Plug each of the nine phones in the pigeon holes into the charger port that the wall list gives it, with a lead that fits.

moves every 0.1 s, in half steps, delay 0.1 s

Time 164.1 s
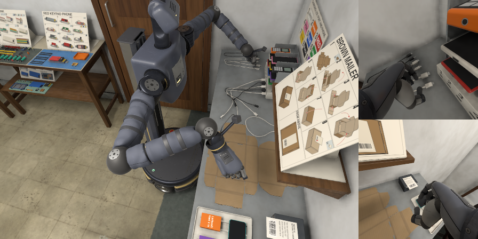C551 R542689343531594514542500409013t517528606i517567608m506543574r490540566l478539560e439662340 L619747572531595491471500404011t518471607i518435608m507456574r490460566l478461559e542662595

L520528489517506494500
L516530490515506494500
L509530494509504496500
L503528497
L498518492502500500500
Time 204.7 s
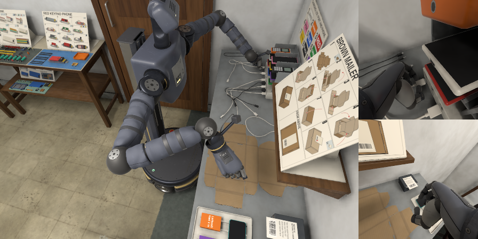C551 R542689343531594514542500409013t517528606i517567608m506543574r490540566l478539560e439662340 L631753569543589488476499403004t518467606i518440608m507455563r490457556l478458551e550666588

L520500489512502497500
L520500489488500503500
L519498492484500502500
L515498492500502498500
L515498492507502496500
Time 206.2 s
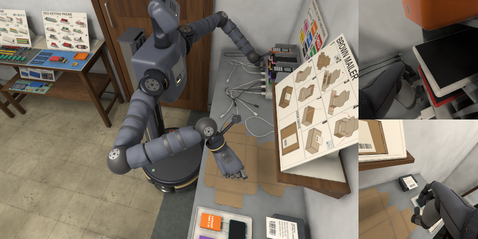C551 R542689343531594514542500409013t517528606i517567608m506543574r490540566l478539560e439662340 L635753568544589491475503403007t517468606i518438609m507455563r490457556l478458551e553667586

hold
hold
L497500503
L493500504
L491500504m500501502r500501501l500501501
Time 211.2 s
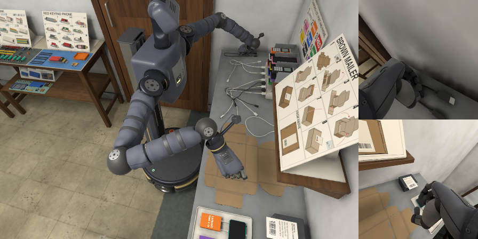C551 R542689342531594514542500409013t517528606i517567608m506543574r490540566l478539560e439662340 L614757620528593525566500425000t518463607i519449608m507456574r490459566l478461560e551669587

Lt499500499i500501499
Lt500493496i502507495m500500499r500500498l501500499
Lt501485491i503514490m500500497r500500497l501500497
Lt502480487i504518486
Lm500500497r500500497l501500497
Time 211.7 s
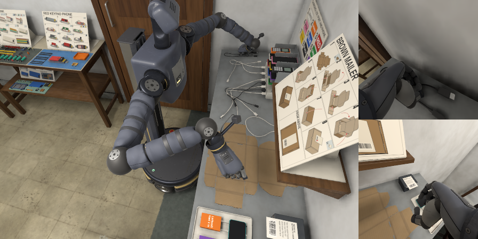C551 R542689343531594514542500409013t517528606i517567608m506543574r490540566l478539560e439662340 L614757620528593525566500425000t519462606i519450607m507456572r490459564l479461558e551669587

Lt502480487m500500497r500500497l501499497
Lm500500497
Lm500500497r500500497l500500498
Lm500500497l500500498
Lm500500497r500499497l500500498
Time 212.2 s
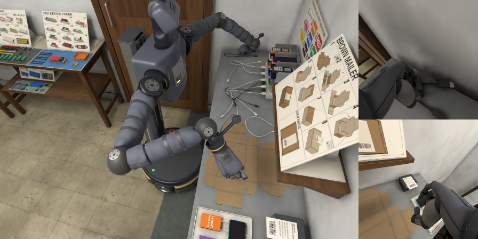C551 R542689343531594514542500409013t517528606i517567608m506543574r490540566l478539560e439662340 L614757620528593525566500425000t519462606i520450607m507456567r490460560l479460554e551669587

Lm500500497r500499497l500499498
L498500500m500500497
L492480494500504500500m500499498r500499498l500499499
L482460484500506500500t502480487l500499499
L463458464501514498500t502481488i504517487r500499499
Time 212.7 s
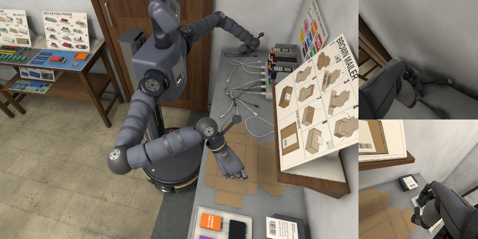C551 R542689343531594514542500409013t517528606i517567608m506543574r490540566l478539560e439663340 L613755619529593525565500424000t519462607i520450608m507455563r490458557l478459552e550668589

L446472445503520497500t502479486i504518485r499498499
L441500442503522497500
L449524450501520498500
L465536467500514498500
L481536480500508498500t502481487i504517486
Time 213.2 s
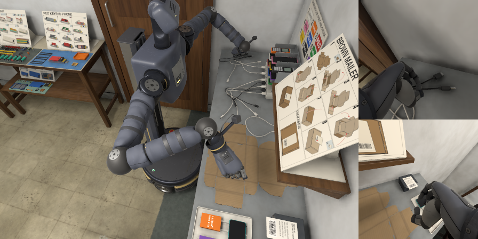C551 R542689343531594514542500409013t517528606i517567608m506543574r490540566l478539560e439662340 L600753606535591521551500414000t519461607i519450608m507455563r489457556l478458551e537664598

L492524492t501483489i503516488m500500499
L497508497t501487492i503512491r500500499l500499499
Lt500489493i502511492
Lt501486492i503513491
Lt501483489i503515488l501500500
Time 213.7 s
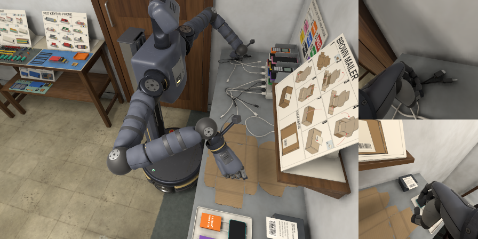C551 R542689343531594514542500409013t517528606i517567608m506543574r490540566l478539560e439662340 L598757604536591520549500413000t519462607i519450608m507455562r490457555l478458550e537665598

L494498501500494502500t502481488i504517487r500500501
L488494501500488502500t502480486i504518485
L485490499500484500500t502479485i504519484
L485488499500484500500t501483489i503516488
L485494497500484500500t501487492i503512491r500499499
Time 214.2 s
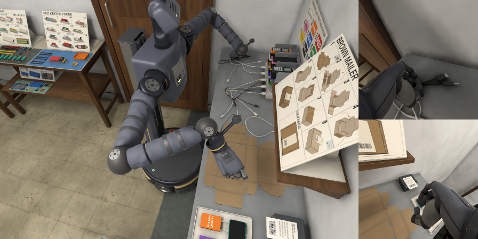C551 R542689343531594514542500409013t517528606i517567608m506543574r490540566l478539560e439662340 L596755604534591523557500418000t519462607i519450608m507455562r490457556l478458550e537665598

L485500499500484500500t500489494i502510493
L485506499500484500500
L485508499500486500500
L485510499500486500500r500501500
L485508499500486500500
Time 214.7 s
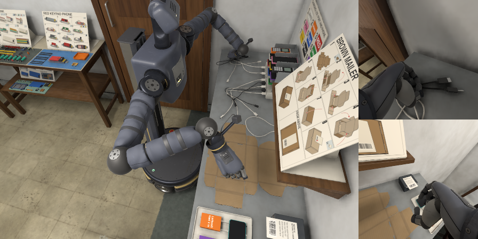C551 R542689343531594514542500409013t517528606i517567608m506543574r490540566l478539560e439662340 L591756604530591528568500426000t518462608i519450609m507455562r490456555l478458550e538665598

L491506498
Lt501487492i503512491
Lt501485490i503514489m500500501
Lt501483489i503515488
Li504515488l500501501
Lt500490494i501507493m500501503r500501502l500501502
Lt499505499i499489498m499501506r500501504l501502506
